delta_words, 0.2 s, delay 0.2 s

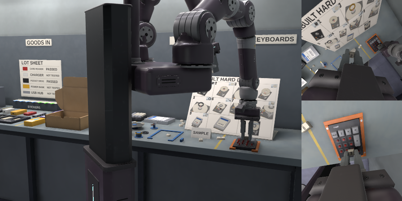R 390 345 1263, 0 100 1, 92 0 -40, 17. L 290 83 1467, 29 95 14, 30 5 -95, 17. Base. Camera 1245, 0 15 99, 100 0 0

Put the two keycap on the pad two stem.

R right 3 down 2 near 2 ccw 1 close 5 L right 0 close 5 B500500500
